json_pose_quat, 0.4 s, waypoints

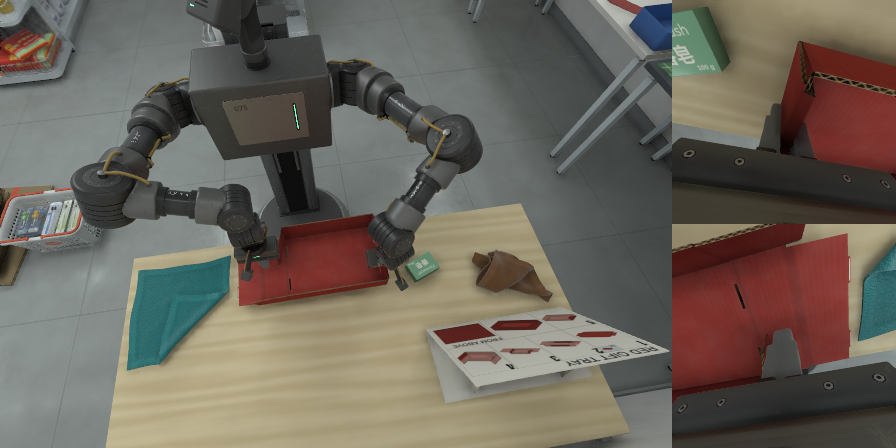R 476 -76 118, 4 0 -100, 0 -100 0, 0. L 503 267 73, -26 0 -97, 0 -100 0, 9. Base. Camera 826 97 995, -45 5 -89, 16 99 -2
{"right": {"position": [0.476, -0.076, 0.118], "rotation": [0.001, -1.000, 0.000, -0.021], "gripper": 0.000}, "left": {"position": [0.503, 0.267, 0.073], "rotation": [0.001, -0.991, 0.000, 0.130], "gripper": 0.009}, "base": [0.000, 0.000, 0.000]}

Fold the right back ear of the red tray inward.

{"right": {"position": [0.542, -0.082, 0.139], "rotation": [0.001, -1.000, -0.001, 0.019]}, "left": {"position": [0.503, 0.268, 0.073], "rotation": [-0.001, -0.991, 0.000, 0.131], "gripper": 0.004}}
